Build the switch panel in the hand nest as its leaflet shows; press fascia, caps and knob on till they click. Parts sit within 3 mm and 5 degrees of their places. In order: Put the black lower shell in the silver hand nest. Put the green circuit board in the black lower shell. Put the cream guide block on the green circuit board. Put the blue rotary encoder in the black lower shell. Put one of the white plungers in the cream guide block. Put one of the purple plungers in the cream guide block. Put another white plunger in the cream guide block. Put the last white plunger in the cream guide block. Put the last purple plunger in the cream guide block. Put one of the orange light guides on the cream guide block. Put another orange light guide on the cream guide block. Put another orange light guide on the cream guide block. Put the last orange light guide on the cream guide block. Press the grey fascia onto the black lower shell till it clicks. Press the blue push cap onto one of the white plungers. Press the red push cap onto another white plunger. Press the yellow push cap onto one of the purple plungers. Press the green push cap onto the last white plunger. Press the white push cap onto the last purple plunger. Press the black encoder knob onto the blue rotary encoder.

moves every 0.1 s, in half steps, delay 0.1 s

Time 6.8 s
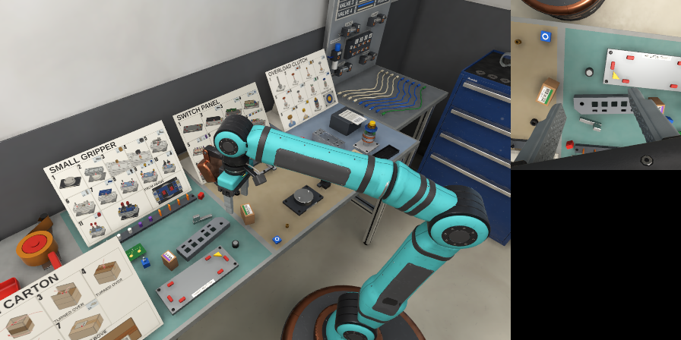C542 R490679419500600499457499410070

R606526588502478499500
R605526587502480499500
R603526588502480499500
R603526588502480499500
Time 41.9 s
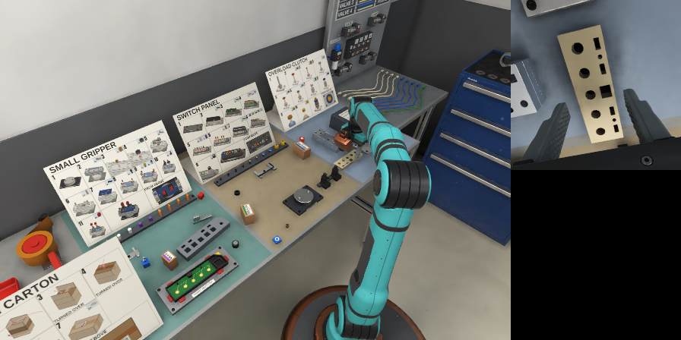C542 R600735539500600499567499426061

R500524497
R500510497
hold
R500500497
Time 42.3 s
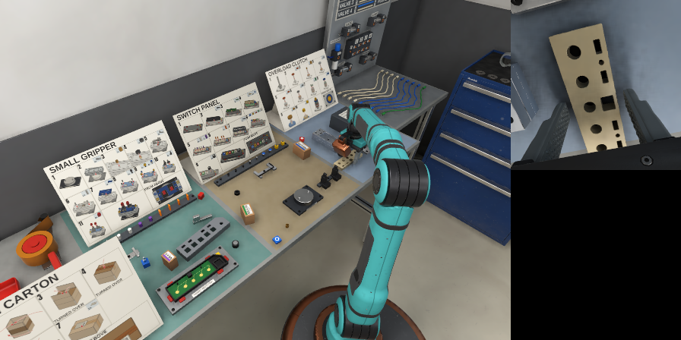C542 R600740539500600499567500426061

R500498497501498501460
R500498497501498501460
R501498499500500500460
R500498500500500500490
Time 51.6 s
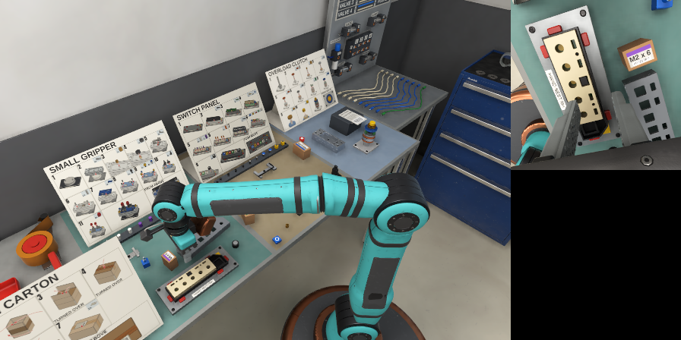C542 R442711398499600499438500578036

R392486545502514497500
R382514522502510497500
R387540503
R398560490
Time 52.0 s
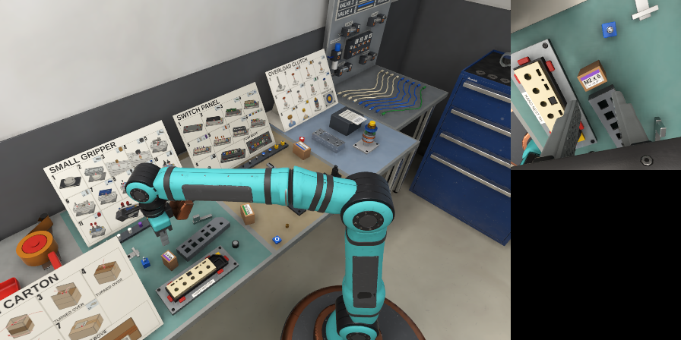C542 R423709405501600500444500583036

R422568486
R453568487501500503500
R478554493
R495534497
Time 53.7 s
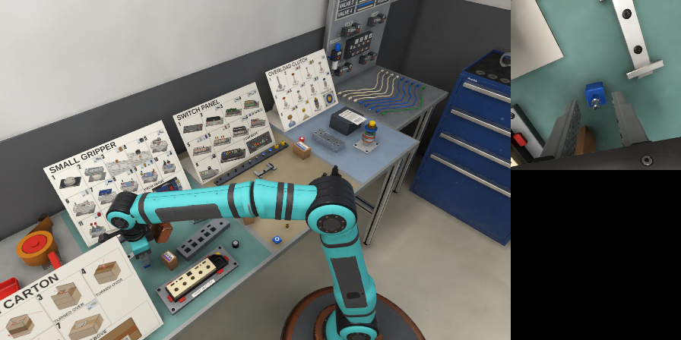C542 R409736403500600500447500585036

R503522499
hold
R503504499
hold
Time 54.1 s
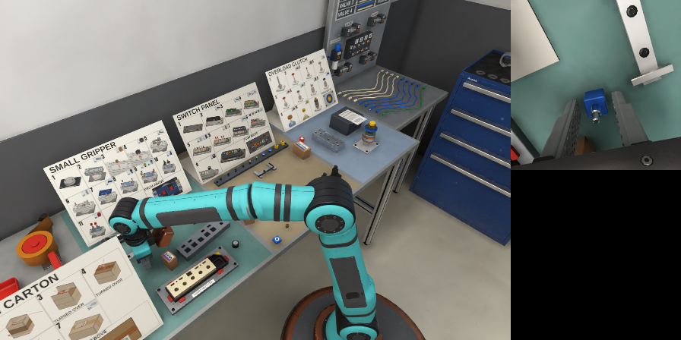C542 R409739403500600500447500585036

R503498499500500500464
hold
hold
hold
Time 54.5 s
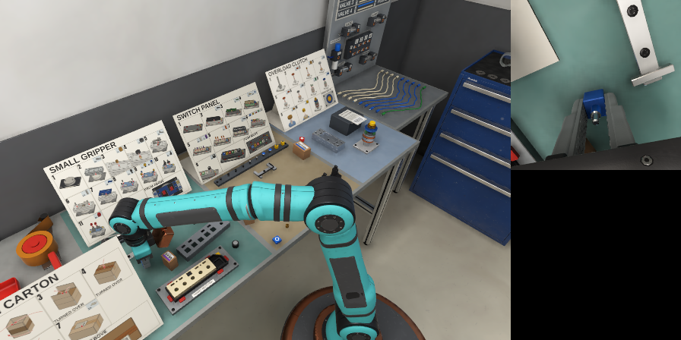C542 R409739403500600500447500585021

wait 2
R502488501
R502474501
R502454501
R504438500
R513430501499500502500
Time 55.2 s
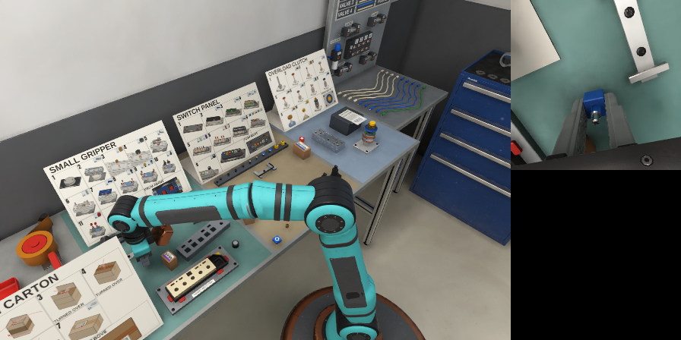C542 R409734403500600500447500585021

R527426505
R551422509498498503500
R571416512498496503500
R595420511499494502500
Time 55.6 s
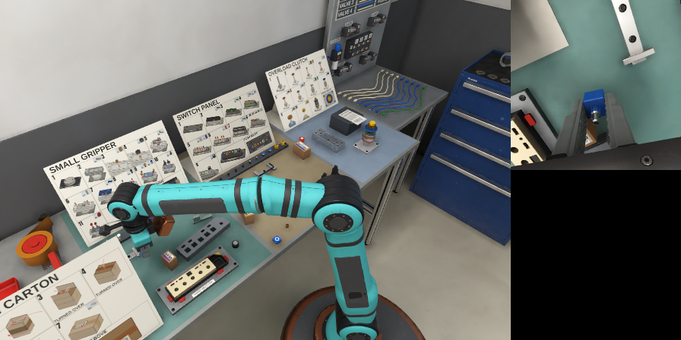C542 R414722404498600499446500584021

R609434508501494498500
R622456504503494495500
R626472498504494493500
R630492495505494493500
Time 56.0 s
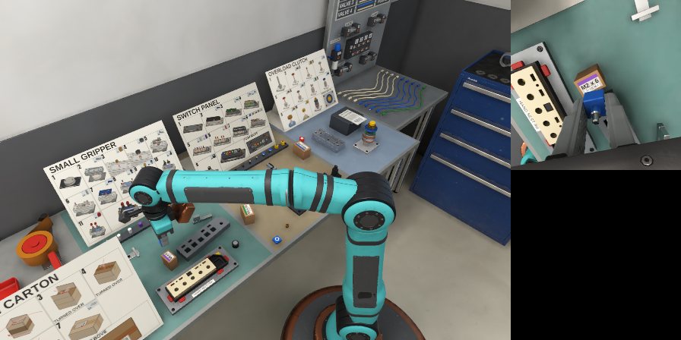C542 R433711406499600500443500582021

R629512490502494497500
R623536490498492499500
R614554489496488502500
R599568491496486502500
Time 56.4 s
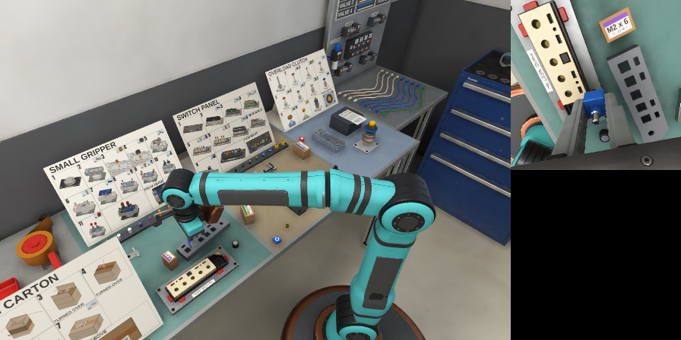C542 R456714404500600500439500580021

R580574491498486503500
R553570495499490502500
R528558498500494500500
R510540501501496499500
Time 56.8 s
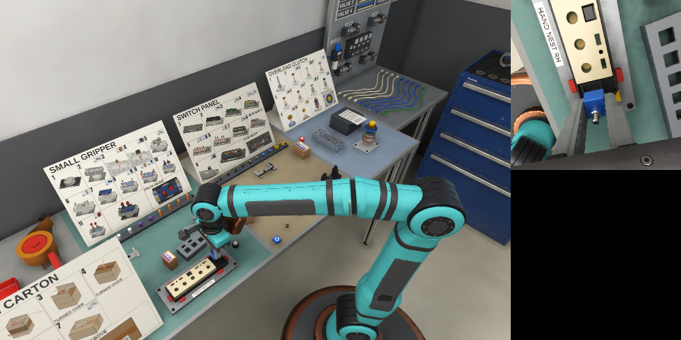C542 R469727403499600499433500575021

R503522500
R501508499
hold
R503498500
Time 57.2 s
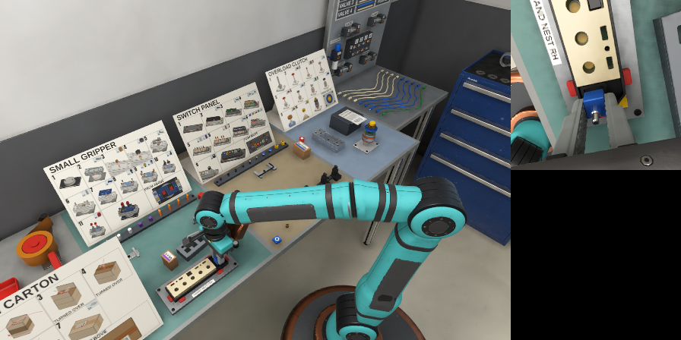C542 R469732403500600499432500574021

R503498500
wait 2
R503500500
R503502500
R503506500
R503508500
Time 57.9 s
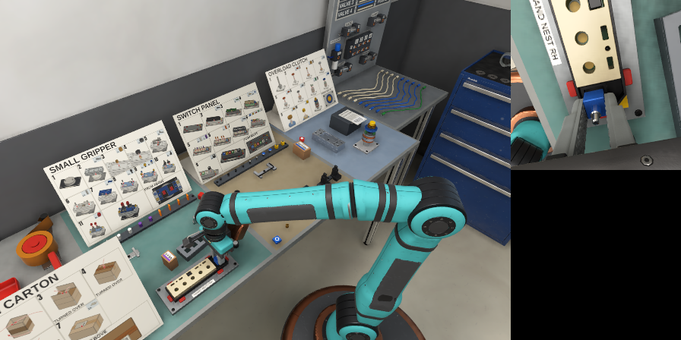C542 R469732403500600499432500574021

R503510500
R503510500
R503508500
R503506500
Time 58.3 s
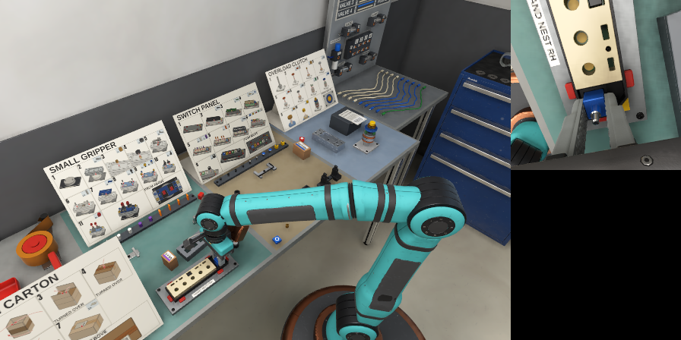C542 R469734403500600499432501574021

hold
hold
hold
R501498499500500500510
hold
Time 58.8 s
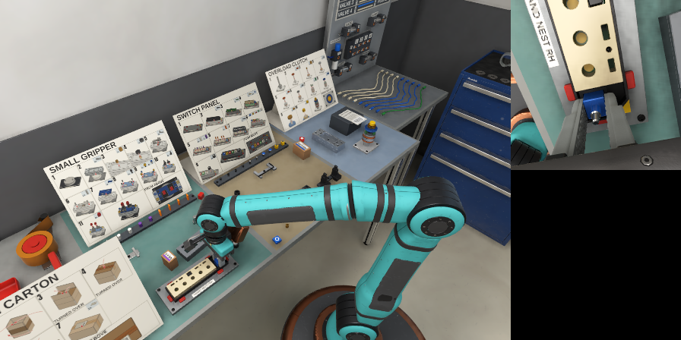C542 R469735403500600499432500574022

hold
R503498500
R503492500
R503482500
R503460500
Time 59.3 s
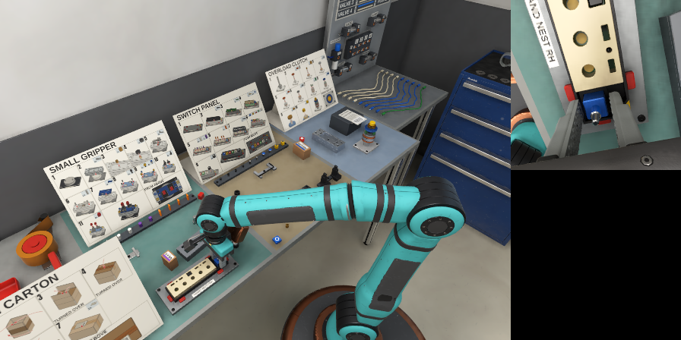C542 R469734403500600499432501574031

R503436500
R490416502
R473408505500496500500
R442418510500492500495
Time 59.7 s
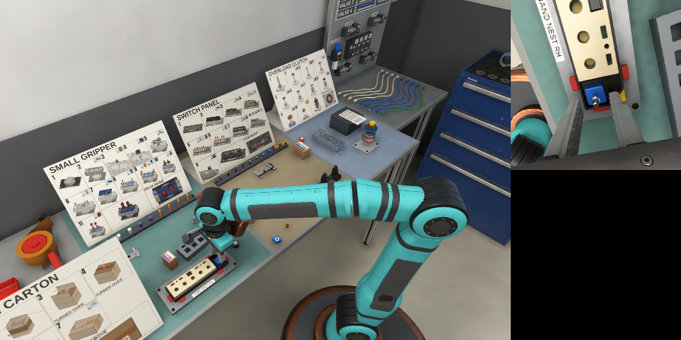C542 R468724403499600499432500574031

R411440516500490500500
R384464520500490500500
R371482522500490500500
R368490523501490501500
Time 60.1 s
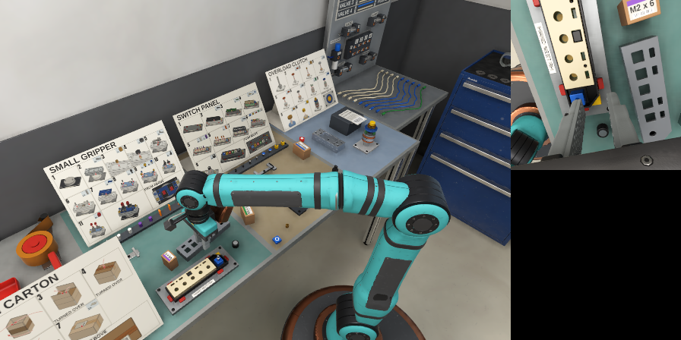C542 R452714406500600499428501570026

R369494523501492501500
R372496523501492501500
R370498523499492501500
R371498523499492501500
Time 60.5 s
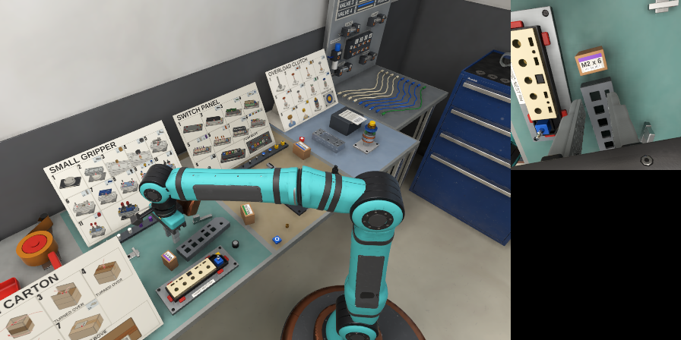C542 R429713410500600500425500566026

R371498524500492503500
R372498524501492502500
R371500523501492502500
R372506522500492500500
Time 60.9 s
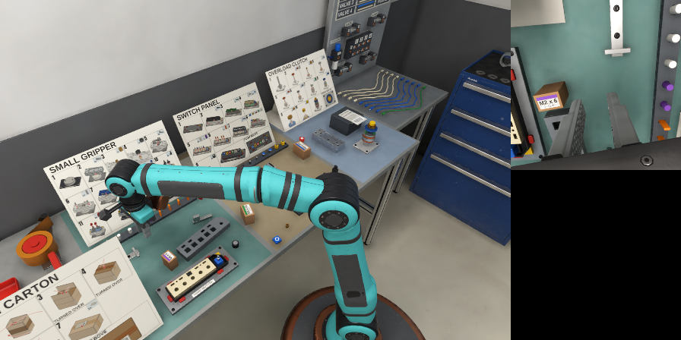C542 R402713415500600499421500561026

R370510522501492502500
R378522522501490502500
R388538520501490502500
R417556515500490503500
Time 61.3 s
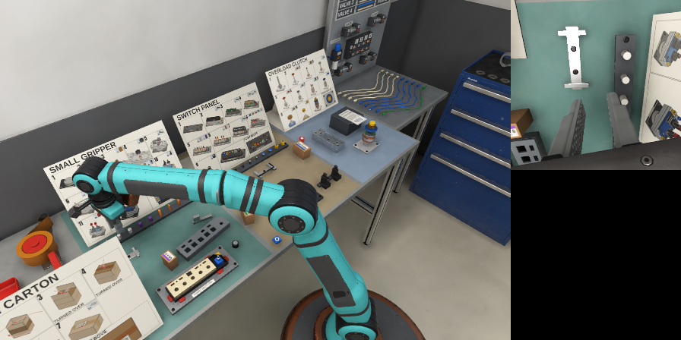C542 R380717419500600500418500557026

R451564510
R481554503499496503500
R497532499
R500516500
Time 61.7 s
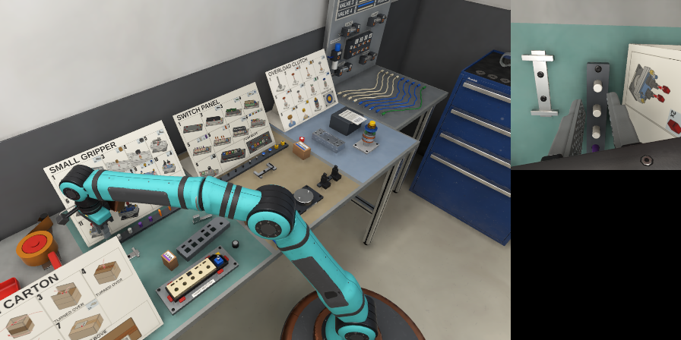C542 R373726421499600500416500554026

R502504499500500500500
hold
hold
hold
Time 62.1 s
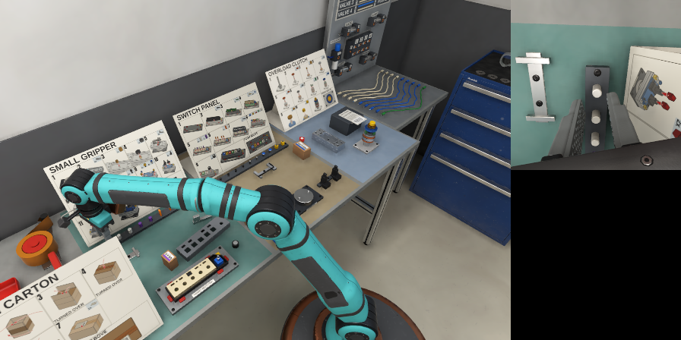C542 R373728420500600500416500554026

R503506501
R501516502
R501532502
R501540502502500499500
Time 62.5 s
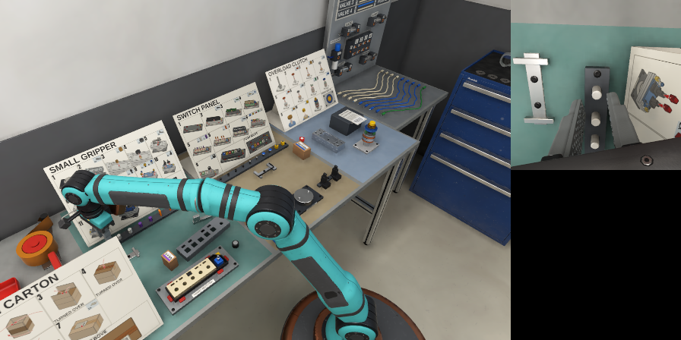C542 R373732421500600500416500554026

R503536501
R503522501
R504508500
R504502500
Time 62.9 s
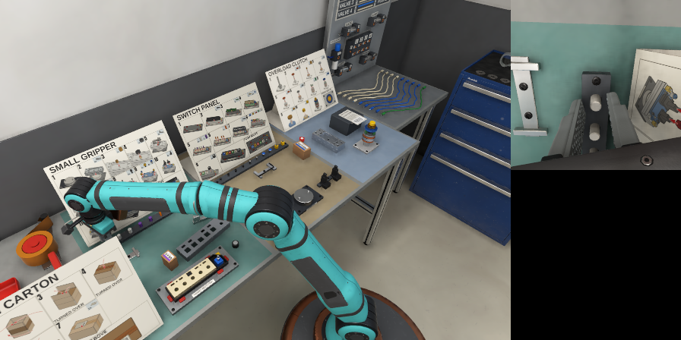C542 R373736421500600500416500554026

hold
hold
hold
R503496501500500500474
hold
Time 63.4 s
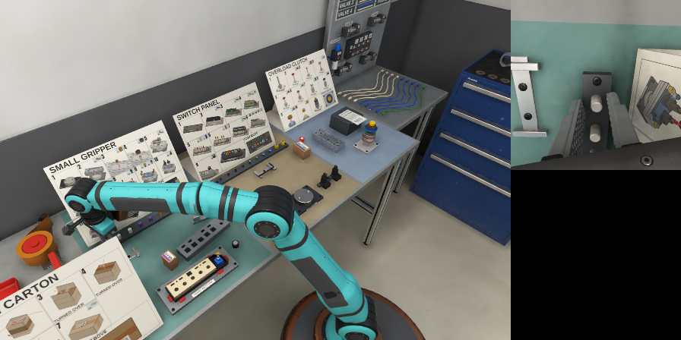C542 R373737421500600500416500554026

hold
R502496499
hold
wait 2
R503486501
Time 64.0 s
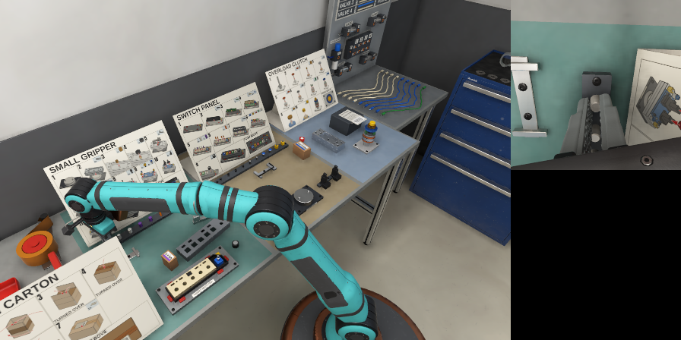C542 R373737421500600500416500554011

R503476501
R503458501
R504444500
R512434497500494500500
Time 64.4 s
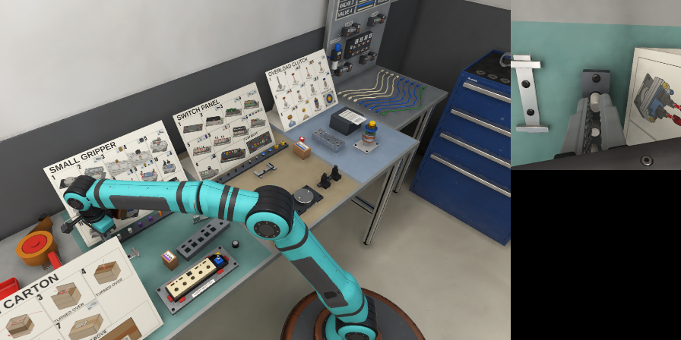C542 R373731421500600500416500554011

R525428494500488500500
R549420488500476500500
R573412482498468501500
R595412477495460503500
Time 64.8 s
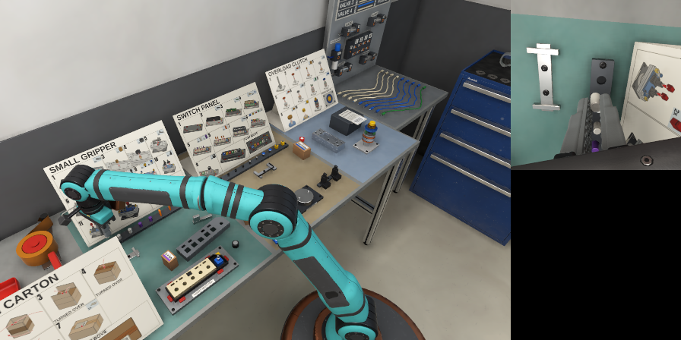C542 R378720420500600500411500546011

R604420477493458503500
R606436479492456501500
R603448479494454500500
R601464476494454500500
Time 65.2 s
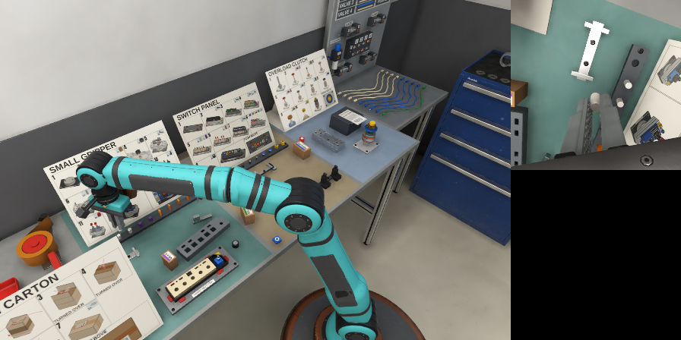C542 R396707416499600496402500521011

R599472474496454501500
R599482463498454500500
R598486451502454500500
R595492433504454500500
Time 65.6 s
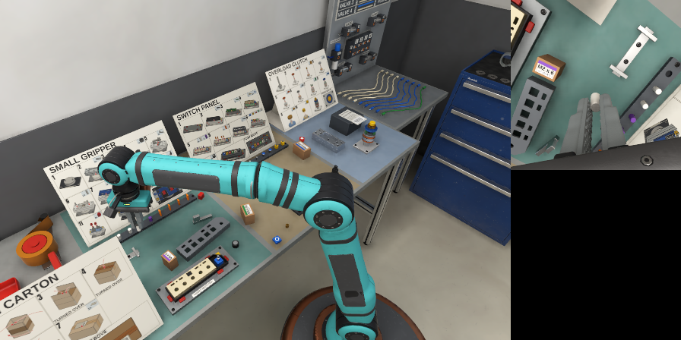C542 R413703411500600494400500493011

R591498421508456501500
R585512412508456501500
R578530406508456502500
R567548406504454501500
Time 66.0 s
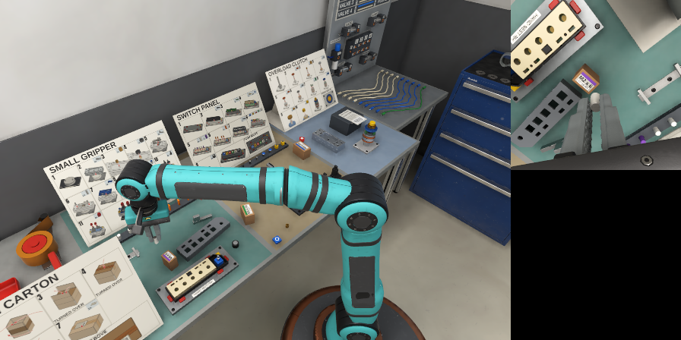C542 R428704396501600499406500466011

R558562411500454500500
R547566423497458501500
R537562438497464501500
R524550461499472502500
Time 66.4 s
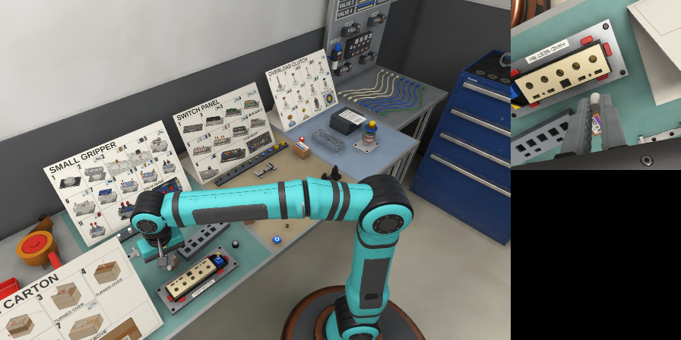C542 R438715381500600500419500441011

R514540478500482500500
R508540491500490500500
R504544496
R501538499
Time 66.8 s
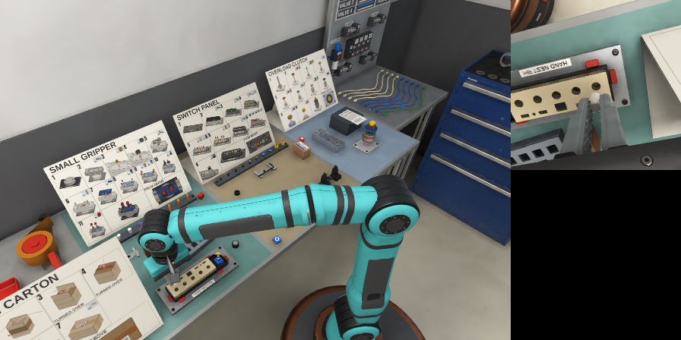C542 R440723377500600500426500433011

R501524499
R503508500
hold
hold
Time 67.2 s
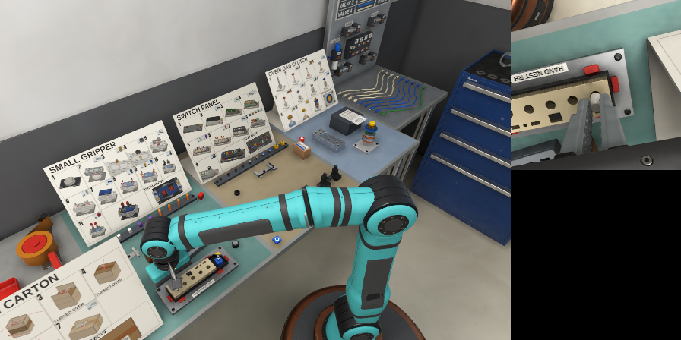C542 R440728377500600500426500432011

R501500501
R501502501
R501506501
R503508500
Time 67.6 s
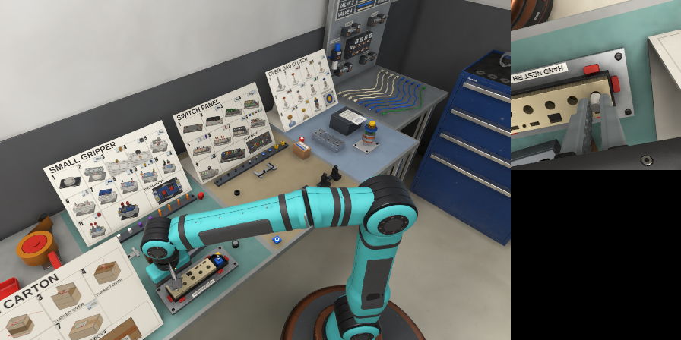C542 R440729377500600500426500432011

R503512500
R503512500
R503512500
R503512500
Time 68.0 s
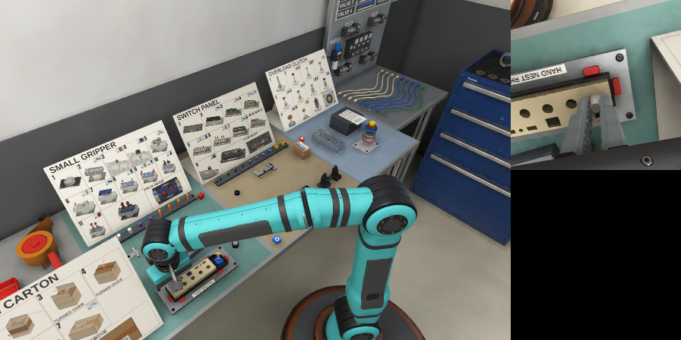C542 R440731377500600500426500432011

R503508500
R503506500
hold
hold
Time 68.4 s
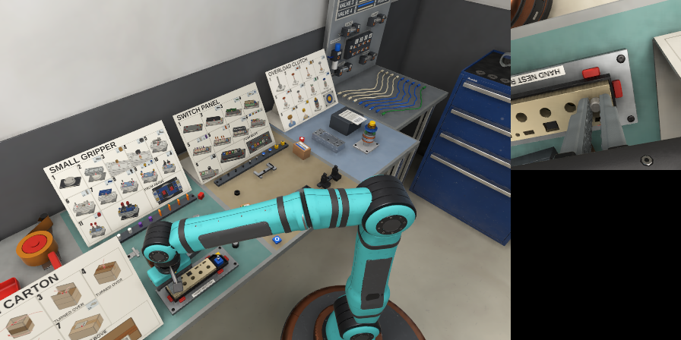C542 R440733378500600500426500432011

hold
R503498500500500500510
hold
hold
hold
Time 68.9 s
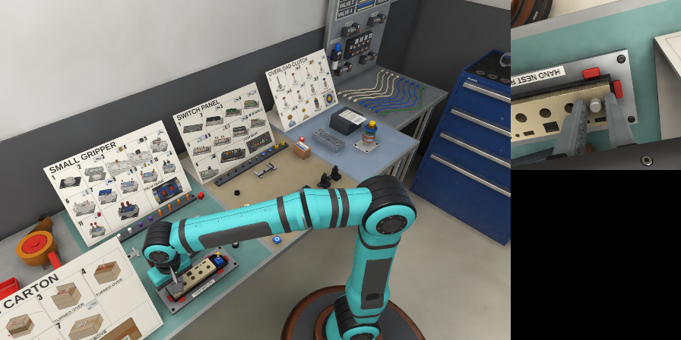C542 R440733378500600500426500432021

R501490499
R501480499
R503464500
R503450500
R499442507503498503500
